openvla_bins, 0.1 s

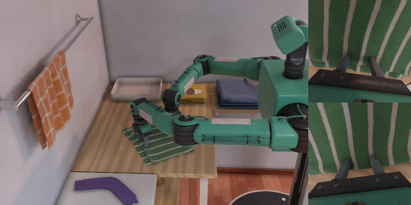R 95 151 1712, 6 86 51, -44 -44 78, 57. L -53 195 1653, 6 85 52, 44 44 -78, 54. Base. Camera 1807, -6 -86 -51

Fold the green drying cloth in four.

128 128 128 128 128 128 131 128 128 128 127 128 128 122 128 128 128
